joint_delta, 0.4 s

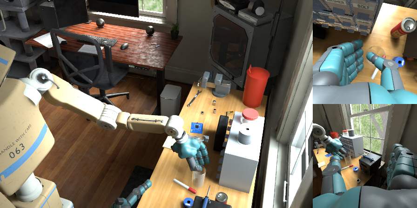R joints 21 2 96 59 -48 44, 666 -50 259, 71 70 -7, 70 -72 -6, 156, tips 0 -96 181, 43 93 184, 14 93 184, -14 93 184, -43 93 184. L joints 45 21 58 16 -76 104, 747 326 102, 46 8 -88, 20 -98 2, 8, tips 0 19 181, 43 -15 184, 14 -15 184, -14 -15 184, -43 -15 184. Torso joints 647. Camera 906 -701 1306, -26 73 -63, 94 34 -1

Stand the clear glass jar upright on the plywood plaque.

Ri500500500m500500500r500500500l500500500 L500500500500500500492t500492499i500507500m500507500r500507500l500507500
